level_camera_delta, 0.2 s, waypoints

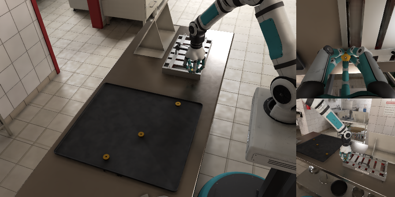R 213 873 1128, 0 100 0, 98 0 21, 21, tips 0 -19 146, 18 -5 146, 11 15 146, -11 15 146, -16 -6 147. Base. Camera 933, -3 69 72, 100 4 0

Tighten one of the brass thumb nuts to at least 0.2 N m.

R499499500500553500485t500510495i487506493m492488492r507488493l516504491 B500500500
